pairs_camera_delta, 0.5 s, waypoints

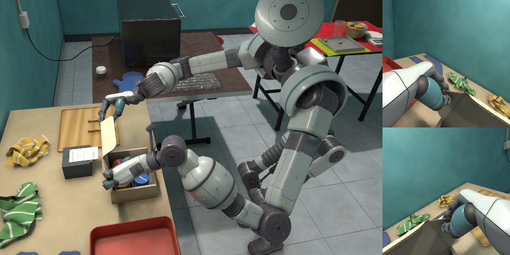R -352 -18 1363, -39 90 -17, -88 -31 36, 0, tips 21 47 153, 29 64 154, 5 71 155. L -280 158 1144, -66 19 72, 56 -51 65, 0, tips 20 -47 153, 30 -64 154, 5 -71 155. Base. Camera 1047, 5 -79 -62

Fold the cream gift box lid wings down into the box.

R: position x=+31 y=+14 z=-16 rotation rx=-0.9 ry=+13.0 rz=+10.9 grip=-1 thumb thumb_x=+2 thumb_y=+12 thumb_z=-4 index index_x=+0 index_y=-8 index_z=-3 middle middle_x=+0 middle_y=-6 middle_z=-2 | L: position x=+17 y=-20 z=+25 rotation rx=+0.6 ry=-13.6 rz=-10.1 grip=-1 thumb thumb_x=+2 thumb_y=-12 thumb_z=-4 index index_x=+0 index_y=+8 index_z=-3 middle middle_x=+1 middle_y=+8 middle_z=-3
